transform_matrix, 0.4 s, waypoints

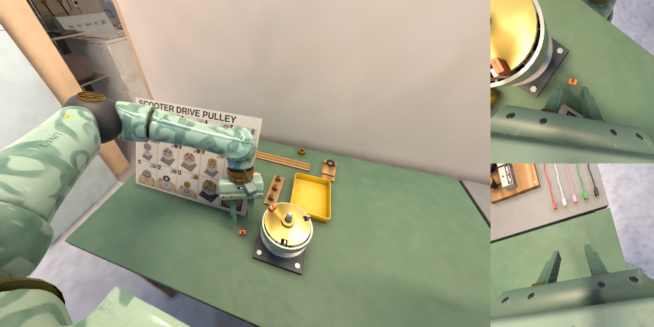R 367 -458 183, 1 -42 -91, -100 2 -2, 46. L 387 126 56, -38 -17 -91, -40 92 0, 33. Base. Camera 149 28 520, 67 25 -70, 35 -94 0
right matrix: -0.023 -1.000 0.009 0.367 -0.906 0.017 -0.424 -0.458 0.423 -0.018 -0.906 0.183; gripper: 0.046
left matrix: -0.832 -0.401 -0.384 0.387 -0.362 0.916 -0.171 0.126 0.420 -0.003 -0.907 0.056; gripper: 0.033
base: 0.000 0.000 0.000

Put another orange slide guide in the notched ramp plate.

right matrix: -0.022 -1.000 0.009 0.367 -0.906 0.016 -0.424 -0.458 0.424 -0.018 -0.906 0.183
left matrix: -0.829 -0.409 -0.382 0.367 -0.370 0.913 -0.174 0.118 0.420 -0.003 -0.908 0.023
